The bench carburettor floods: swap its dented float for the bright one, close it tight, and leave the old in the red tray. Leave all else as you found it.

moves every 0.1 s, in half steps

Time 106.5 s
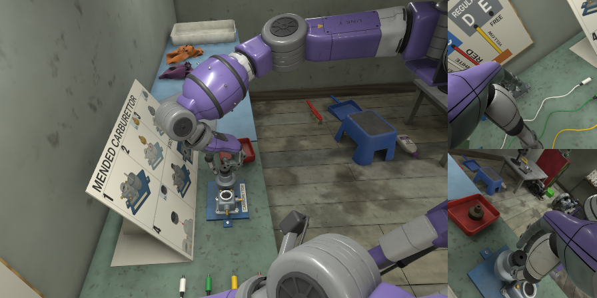C540 R494630384500600500591499541031t516524624i524569626m506570625r490540566e531558404 L491605278500600500600500503096t515512623i521394624m504394625r487393622e570555225

Rt499504500i500495500m500496500
Rt499503500i500495500m500496500
Rt500503500i500495500m500496500
Rt500499500i500495500m500496500
Ri500499500m500496500
Rt500504499i500497499m500499499
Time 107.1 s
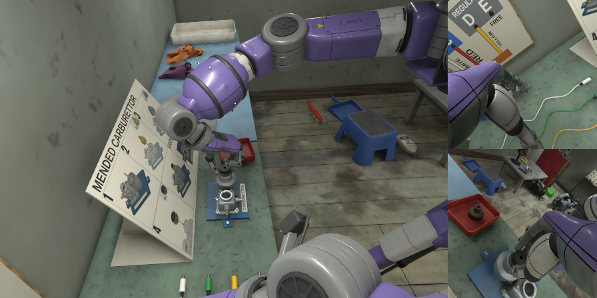C540 R494630384500600501591499541024t515525624i524563626m506564625r490540566e531558404 L491605278500600500600500503096t515512623i521394624m504394625r487393622e570555225

Rt501510498i499495498m500497498r500500498
Rt501515497i499492498m500495498r500500497
R498500498500514500500i499492498m499494498r500500497
R498500498500536502500m499493498r500500497e502502502
R500500500500566502500i498491497r500500497
R500500500498592500500r500500497
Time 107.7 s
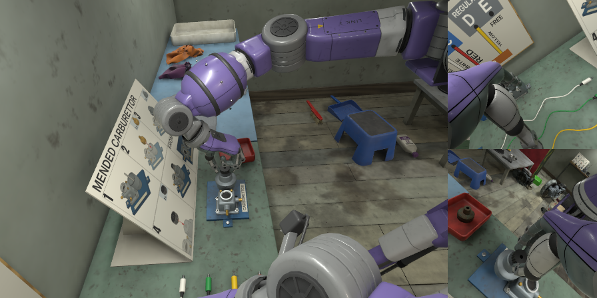C540 R494630383499600501599500517020t515528624i524563626m506564625r490540561e531559405 L491605278500600500600500503096t515512623i521394624m504394625r487393622e570555225

R500500500498608500500r500501497e515510553
R500500500500612500500
R500500500500616500500t502513496r500501497
R498500500498616500500e547494600
R498500500498616502500
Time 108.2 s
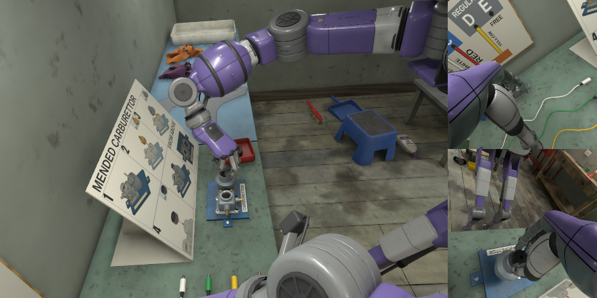C540 R494630383500600501568500427020t515528624i524563626m506563625r490541557e538560424 L491605278500600500600500503096t515512623i521394624m504394625r487393622e570555225

R500498500500616502500m500495498r500501499
R500498500500614502500e567480591
R500498500498610502500
R500498500498602502500e555464558
R500498500498580502500
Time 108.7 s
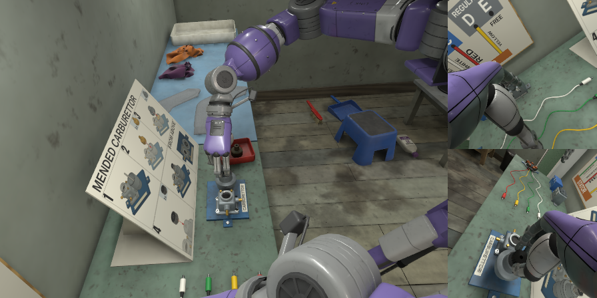C540 R494630383501600501476501403021t515528624i524563626m506564625r490542556e553555445 L491605278500600500600500503096t515512623i521394624m504394625r487393622e570555225

R500498500500564502500e516454515
R500498500500556502500
R500498500500554500500
R502498500498552500500e500468498
R502498498500550500500e509502508
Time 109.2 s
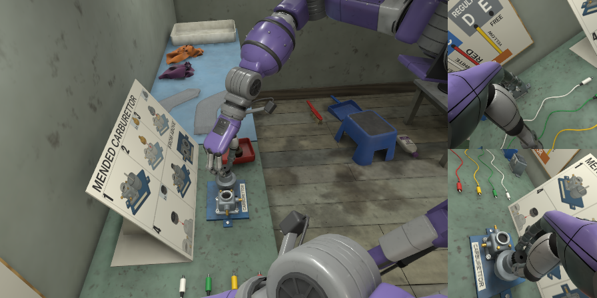C540 R494630383500600500431500427021t515528624i524563625m506564625r490542556e555544447 L491606278500600500600500503096t515512623i521394624m504394625r487393622e570555225

R502498498500548500500
R500498500500550500500
R500498500500562500500
R500498500500582500500
R500498500500598500500
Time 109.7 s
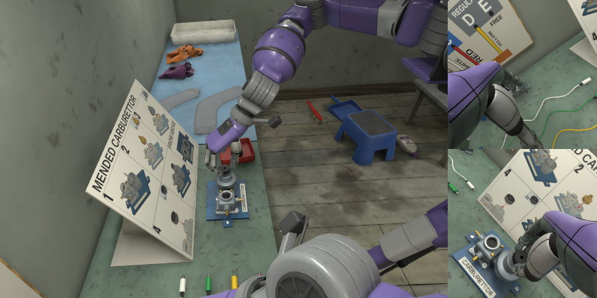C540 R494630383500600500404500472021t514528624i524563625m506564625r490542556e556552448 L491605278500600500600500503096t515512623i521394624m504394625r487393622e570555225

R500498500500608500500e453526455
R500498500502612500500
R500496500502614500500e436522426
R502496498502610498500
R502496498502592498500
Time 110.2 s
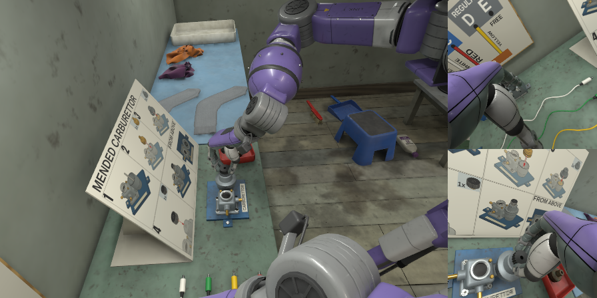C540 R494630383500600499423500563021t514528624i524563625m506564625r490542556e543558433 L491606278500600500600500503096t515512623i521394624m504394625r487393622e570555225

R502496498502568498500e469514448
R504496499502534498500
hold
hold
hold
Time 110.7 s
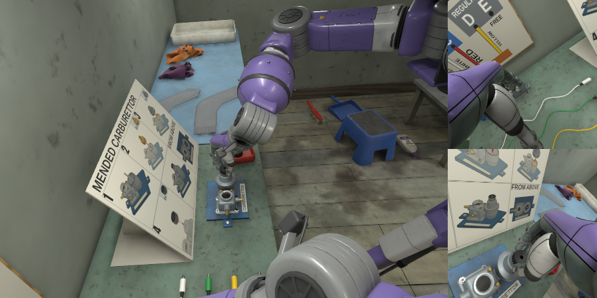C540 R494630383499600500446500584021t514528624i524563626m506565625r490542556e539560427 L491605278500600500600500503096t515512623i521394624m504394625r487393622e570555225

R502496498500498498500t502508498i499494498m500496498
R502496498500492498500t500501500i500499500m500499500
R502496498500472498500t500499500i500501500m500501500
R502498498500448500500t500498500i500501500m500501500
R502500500500418500500t500498500i500501500m500502500e537478557
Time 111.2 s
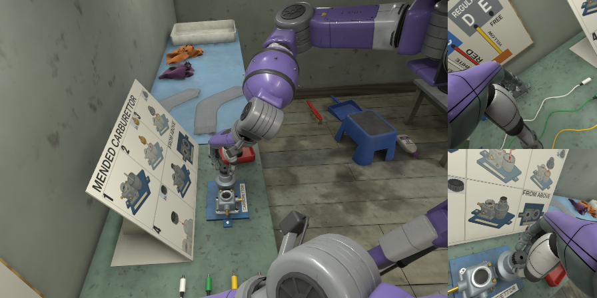C540 R494630383500600500426500567025t514527624i524565626m506567626r490542556e542559430 L491605278500600500600500503096t515512623i521394624m504394625r487393622e570555225

R502502502500398498500t500497500i500502500m500502500
R502500502500388498500t500496500i500507499m500505499r500499503
R502500502498388500500t501497500i500506499r500499505e563478568
R502500502498390500500m500502500r500498506
R502502502498392500500r500499506e535462533
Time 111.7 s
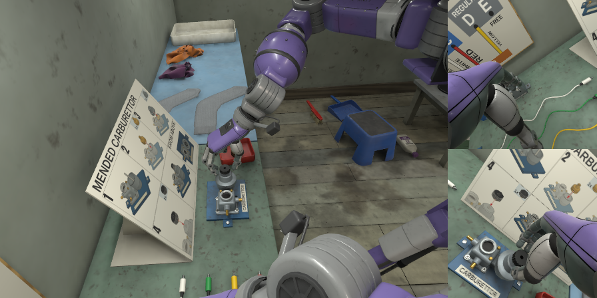C540 R495630383501600501403501475034t514523624i524572625m506572625r490540562e555553447 L491605278500600500600500503096t515512623i521394624m504394625r487393622e570555225

R500500502498412500500r500499505
R498498502498436500500m501500500r500500503
R498500500498450500500e492462490
R498500502498452500500
R495498503500452500500e495496495
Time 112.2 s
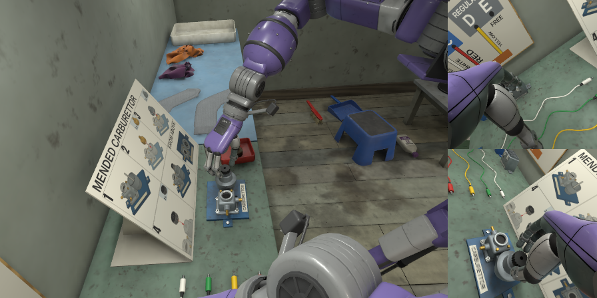C540 R494630383500600500431500428034t515523624i524572625m507571625r490540566e555543447 L491605278500600500600500503096t515512623i521394624m504394625r487393622e570555225

R498502502500450500500e501540504
R502502500500446500500e508560510
R502500500500444500500e504560503
R500500502500440500500
R500502500500418500500
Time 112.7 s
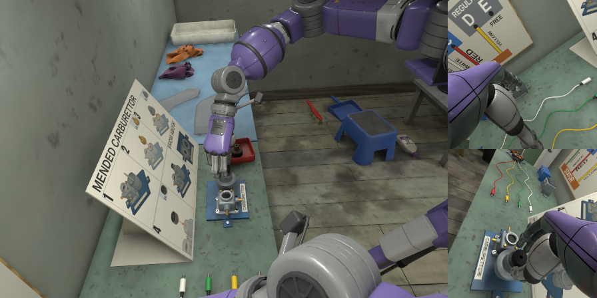C540 R494630384500600501475501403034t515523624i524572625m507571625r490540566e555555447 L491605278500600500600500503096t515512623i521394624m504394625r487393622e570555225

R498500500500398500500
R500500498500388500500
R500500498500388500500
R500502498500384500500e431510398
R498502500502384500500
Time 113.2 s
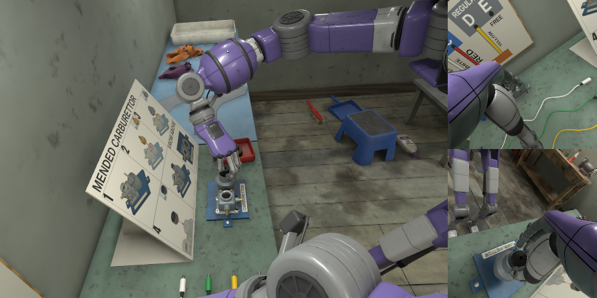C540 R494630383500600498568499426034t515523624i524572625m507571625r490540566e541562428 L491605278500600500600500503096t515512623i521394624m504394625r487393622e570555225

R498500502504386501500e446490393
R500500502504384501500
R498498502504384501500
R498500502504390501500e480486440
R498500502506404503500
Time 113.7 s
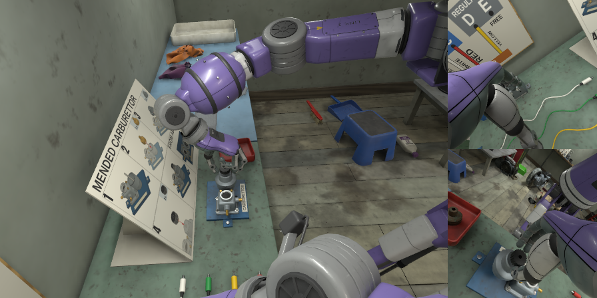C540 R494630383501600498599499517034t515523624i524572625m507571625r490540566e532561406 L491606278500600500600500503096t515512623i521394624m504394625r487393622e570555225

R497500504504428503500
R498500502502460500500
R500500502502484500500
hold
hold
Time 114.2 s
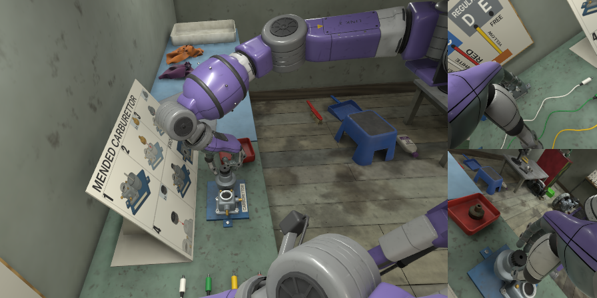C540 R494630383500600500591500541034t515523624i524572625m507571625r490540566e531559405 L491605278500600500600500503096t515512623i521394624m504394625r487393622e570555225

Rt500502500i500498500m500497500
Rt500504500i500496500m500495500
R498500502m500495500
Rt500503500i500496500m500495500
Rt500503500i500496500m500495500
Rm499500500
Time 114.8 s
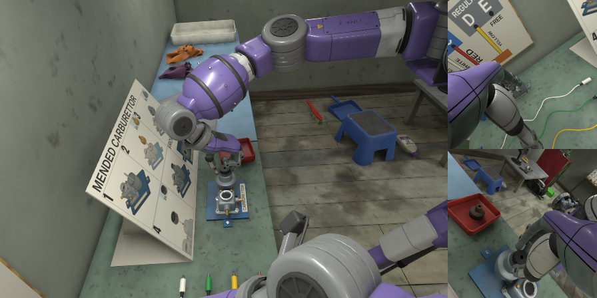C540 R494630384500600500591500541024t515527624i524566625m507566626r490540566e531559404 L491605278500600500600500503096t515512623i521394624m504394625r487393622e570555225

Rt500498500i500496500
Ri500496500
Ri499498500
Rt501506499m500497499
Rt501512498i499497499m500494498r500500497
Rt501515497i499494498m500493497
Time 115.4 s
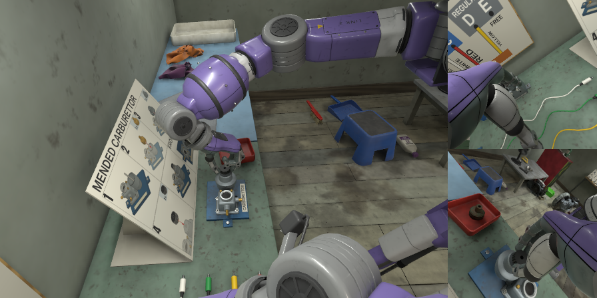C540 R494630384500600500591500541022t515528624i524564625m506565625r490540565e531559405 L491605278500600500600500503096t515512623i521394624m504394625r487393622e570555225

R500500498500506500500t501508498i499496498m500495498r500500497
R500500498500528500500r500500497
R500500500500556500500i499496499
R500500500500584500500t500508498r500500497e507510519
R500500500500604500500
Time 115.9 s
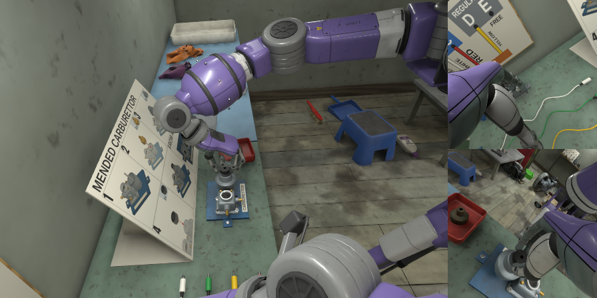C540 R494630384500600500600500506021t515528624i524564625m506565625r490540560e532561406 L491605278500600500600500503096t515512623i521394624m504394625r487393622e570555225

R500500498500612500500r500501497
R500500500500614500500e535502587
R500500500500614500500t500509498i499495498r500501498
R500498500498616500500t500508498r500501499e554492605
R500498500498614502500t500510498r500501499
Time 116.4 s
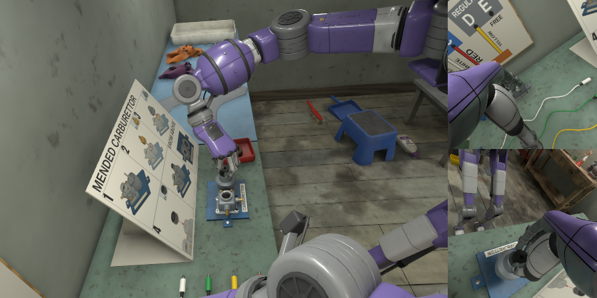C540 R494630384500600501558501418021t515528624i524564625m506565625r490542557e540561428 L491605278500600500600500503096t515512623i521394624m504394625r487393622e570555225

R500498500500614502500t500511497i499494499m500494498r500501499e568482595
R500498500500614502500t500512497r500501499
R498498500500608502500m500493498e556468563
R498500500498588502500e538460539
R498498500498572502500
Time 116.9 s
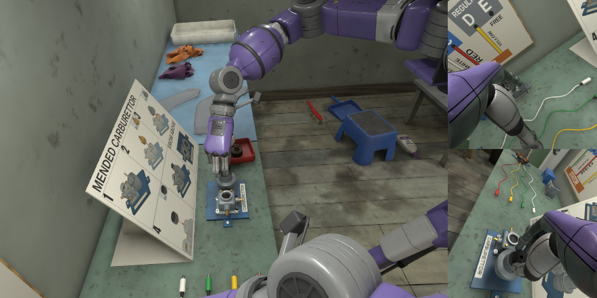C540 R494630383500600501467501405021t515529624i524564625m506565625r490543555e555554446 L491605278500600500600500503096t515512623i521394624m504394625r487393622e570555225

R498498502498560502500
R500500502500556500500
R500500500500556500500e509484508
R500500500500558500500
R500500500500556500500
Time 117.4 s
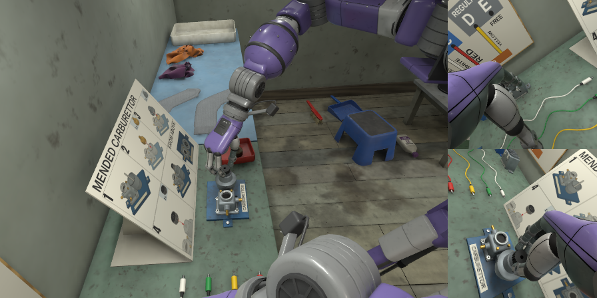C540 R495630383500600500425500434021t515529624i524564625m506565625r490543555e557549449 L491606278500600500600500503096t515512623i521394624m504394625r487393622e570555225

R500500500500560500500
R500500500500574500500
R500500502500594500500t501510497e481530482
R500498502500606500500t501511497
R500498500502612500500e445522446
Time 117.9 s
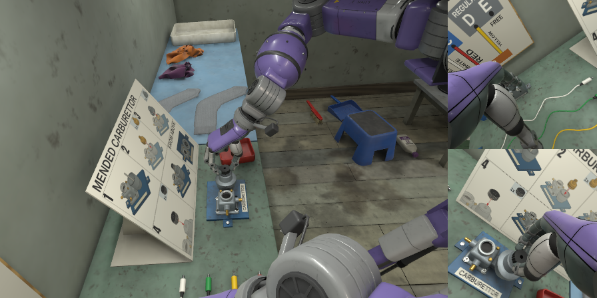C540 R494630383501600499400501500021t515529624i524564625m506565625r490543555e554556446 L491605278500600500600500503096t515512623i521394624m504394625r487393622e570555225

R500500500502614500500
R500498500502614500500e437522422
R502498500502604500500
R502498500502584500500
R504498501502554500500
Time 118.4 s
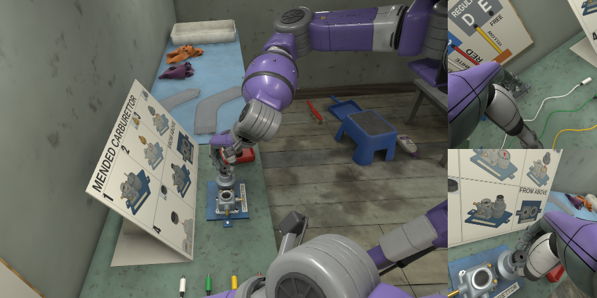C540 R494630383500600500440500580021t515529624i524564625m506565625r490543555e541562429 L491606278500600500600500503096t515512623i521394624m504394625r487393622e570555225

R504498501500524498500
Rt500510497
Rt499511497i499493498
R502498500502498500500t499510497i499494498m500494497
R502498500502496500500t500505499i499497499m500497499
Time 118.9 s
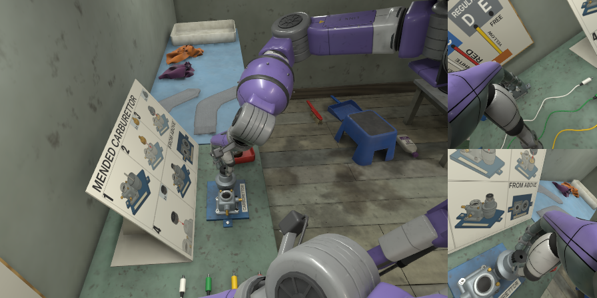C540 R494630383500600500449500586021t515529624i524564625m506565625r490543555e540564426 L491606278500600500600500503096t515512623i521394624m504394625r487393622e570555225

R502498500500492500500t500499500i500501500m500501500
R502498500500476500500i500501500e507486517
R502498502500454500500t500498500i500502500m500502500
R502500502500426500500t500498500i500502500m500502500
R500500500498402500500t500496500i500504500m500504500e547474567
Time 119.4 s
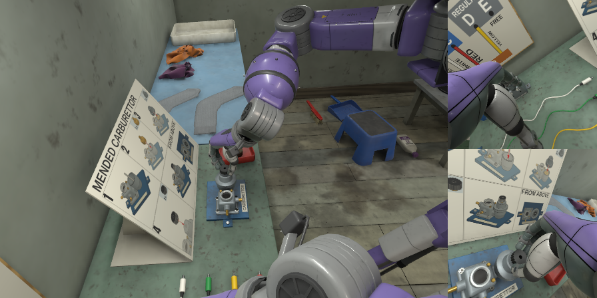C540 R494630383500600500426500567026t516526624i524567626m506568626r490543555e543561433 L491605278500600500600500503096t515512623i521394624m504394625r487393622e570555225

R500500500498388498500t499496500i500505500m500504500r500498504
R500500500500384500500r500499505
R502502500500384500500r500500506e560474561
R502500500498388500500r500499506
R500498502496404499500e524458523
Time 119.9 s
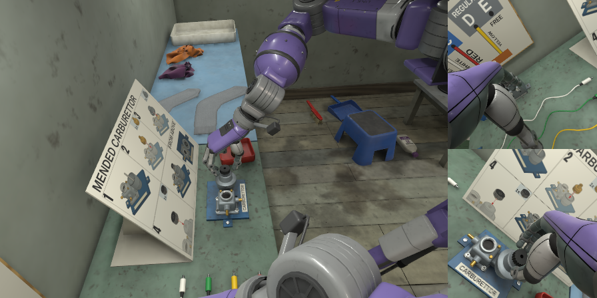C540 R495630383501600502404501473034t515523624i524572626m506571626r490542562e556554448 L491605278500600500600500503096t515512623i521394624m504394625r487393622e570555225

R498498502496426501500r500499503
R498498502498442502500
R500500500500448500500r500500501
R498498502500450500500
R496498501500446500500e496516497
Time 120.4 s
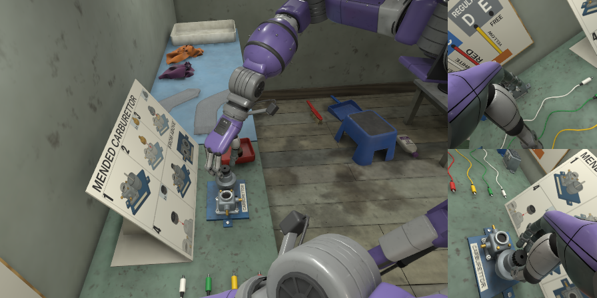C540 R495630384500600501433501426034t515522624i524572626m506571626r490541566e556547448 L491605278500600500600500503096t515512623i521394624m504394625r487393622e570555225

R498500500498444500500
R502502500498442500500
R500500500500436500500
R500500500500416500500
R500500498500398500500e449530446
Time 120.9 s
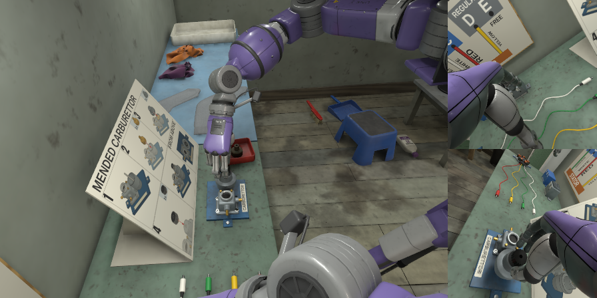C540 R494630384500600501484501401034t515522624i524572626m506571626r490541566e553556445 L491605278500600500600500503096t515512623i521394624m504394625r487393622e570555225

R498500498500390500500
R498500498500388500500
R500502500500384500500e432512401
R500502500502386500500
R498500500504382501500
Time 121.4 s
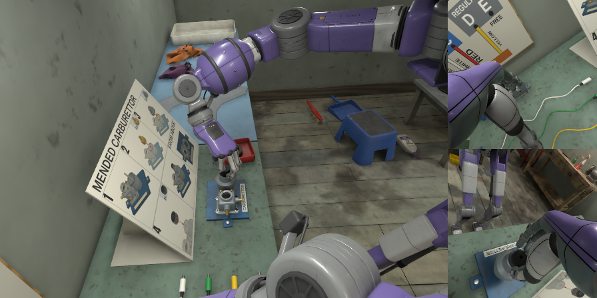C540 R494630383500600499574499433034t515522624i524572626m506571626r490541566e538561423 L491606278500600500600500503096t515512623i521394624m504394625r487393622e570555225

R498500502504382501500e459498399
R498500502504386501500
R498498502504390501500
R500500502504404501500e488482463
R497500504504426503500
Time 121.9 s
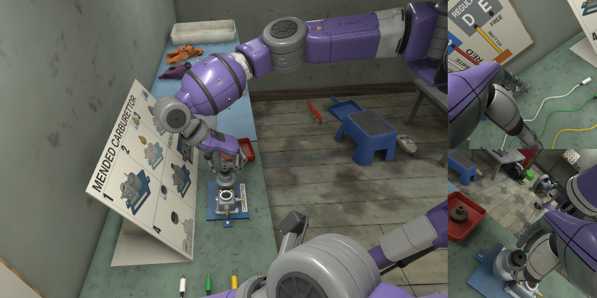C540 R494630383501600499597499524034t515522624i524572626m506571626r490541566e531560405 L491606278500600500600500503096t515512623i521394624m504394625r487393622e570555225

R497500504504460503500
hold
R500500502502498500500
R500500500
Rt500502501i500496500m500496500
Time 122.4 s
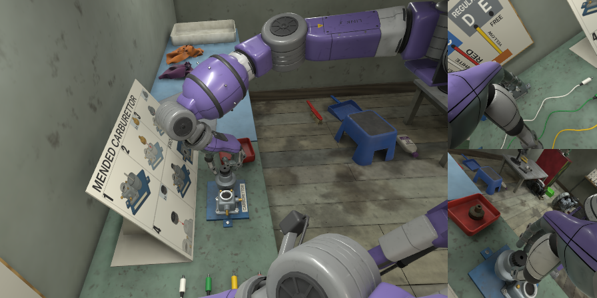C540 R494630384500600500591500541034t515522624i524572626m506571626r490541566e531558404 L491605278500600500600500503096t515512623i521394624m504394625r487393622e570555225

R500500500500500500500t500504501i500494500m500494500
R500502500t500505500i500494500m500494500
Rt500506500i500494500m500494500
Rt500506500i500494500m500494500
Rt500501500i500494500m500499500
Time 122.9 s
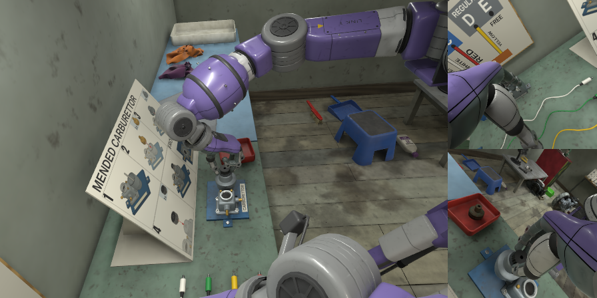C540 R494630384500600500591500541022t515527625i525563626m506564627r490541566e531558404 L491605278500600500600500503096t515512623i521394624m504394625r487393622e570555225

Rt500505498i499498499m500497498
Rt501511497i499496498m500494497r500500499
Rt501515496i498494498m500492497r500500497
Rt501512497i499495498m500494498
R500498500500506500500r500500497
R500500500500526500500r500500497
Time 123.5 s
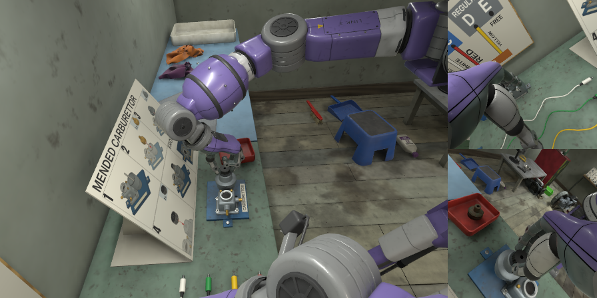C540 R494630384500600500593500537021t515528624i524563625m506564626r490541562e531558404 L491605278500600500600500503096t515512623i521394624m504394625r487393622e570555225

R500500500500554500500i499495499
R500498500500582500500r500500497
R500500500500604500500e513508541
R500500500500612500500r500501497
R500498500500614502500
